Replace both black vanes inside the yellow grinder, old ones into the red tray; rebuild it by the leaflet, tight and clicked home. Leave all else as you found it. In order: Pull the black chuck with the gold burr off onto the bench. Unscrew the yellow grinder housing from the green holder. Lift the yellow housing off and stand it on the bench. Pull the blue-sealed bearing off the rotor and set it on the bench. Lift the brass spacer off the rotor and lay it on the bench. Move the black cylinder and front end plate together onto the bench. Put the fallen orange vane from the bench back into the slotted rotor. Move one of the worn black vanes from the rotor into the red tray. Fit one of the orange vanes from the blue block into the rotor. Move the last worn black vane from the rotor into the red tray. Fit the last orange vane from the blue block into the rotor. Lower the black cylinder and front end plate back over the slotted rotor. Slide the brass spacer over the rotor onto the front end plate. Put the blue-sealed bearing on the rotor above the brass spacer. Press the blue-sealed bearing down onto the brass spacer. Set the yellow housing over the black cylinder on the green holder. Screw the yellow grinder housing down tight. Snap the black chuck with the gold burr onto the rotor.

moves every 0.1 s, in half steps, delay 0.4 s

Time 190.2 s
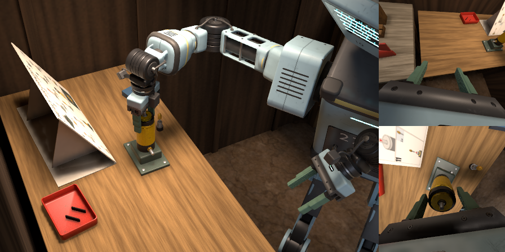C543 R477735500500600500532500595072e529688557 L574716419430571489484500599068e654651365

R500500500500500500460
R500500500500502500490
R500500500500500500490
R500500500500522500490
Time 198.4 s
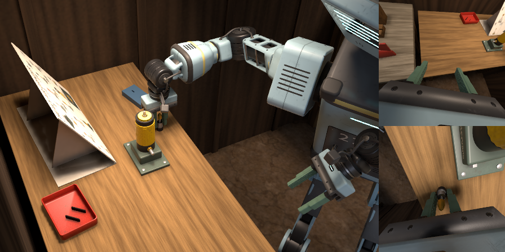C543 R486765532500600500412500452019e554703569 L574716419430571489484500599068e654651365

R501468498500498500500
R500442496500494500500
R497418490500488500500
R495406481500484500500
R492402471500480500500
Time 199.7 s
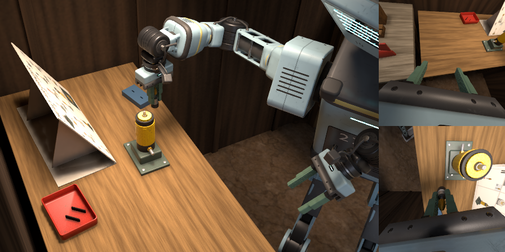C543 R483728520500600500429499430017e542693566 L574716419430571489484500599068e654651365

R490500466500474500500
R495518485500484500500e496490499
R498522495e503492503
Re503500503
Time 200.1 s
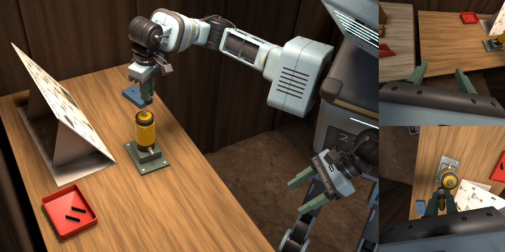C543 R478713505500600500452500412017e528687557 L574716419430571489484500599068e654651365

R500502500
hold
hold
R500506500
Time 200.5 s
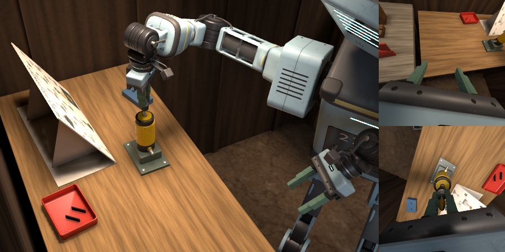C543 R477715500500600500464500407017e526685555 L574716419430571489484500599068e654651365

R500512500
R500518500
R500520500
R500524500
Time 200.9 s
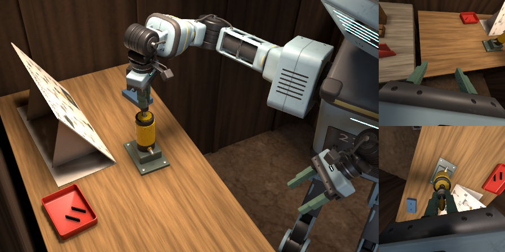C543 R477715500500600500464500407017e526686555 L574716419430571489484500599068e654651365

R500526500
R500526500
R499534502
R499532502
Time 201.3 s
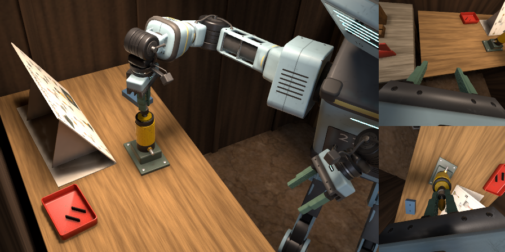C543 R477719500500600500464500407017e526686556 L574716419430571489484500599068e654651365

hold
hold
hold
hold
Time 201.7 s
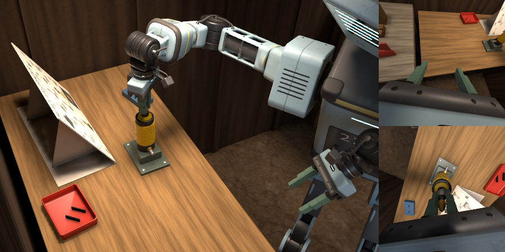C543 R477721500499600500464499407017e527686556 L575716419430570489484500599068e654651365

R499522502
R499512502
R499502502
R499494502
R501492503
R502492501
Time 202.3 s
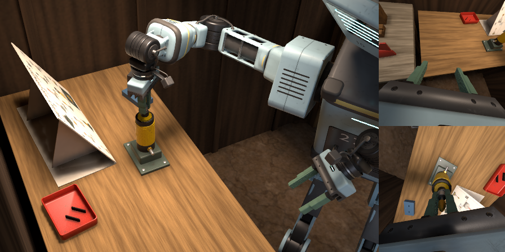C543 R477721500499600500464500407017e527686556 L575716419430570489484500599068e654651365

hold
hold
hold
hold
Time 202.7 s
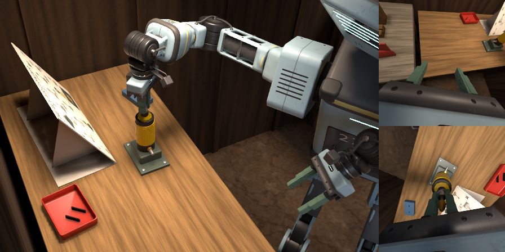C543 R477721500500600500464500407017e527687556 L574716419430571489484500599068e654651365

R500496500
R500500500500500500524
hold
hold
hold
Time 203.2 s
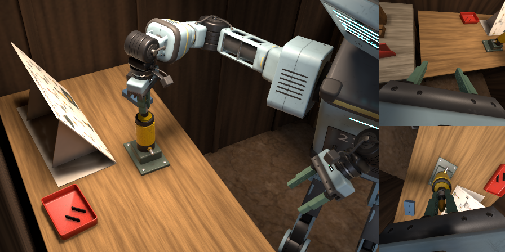C543 R477721500500600500464500407017e527687556 L574716419430571489484500599068e654651365

R500498500
R502478501
R502454501
R502432501
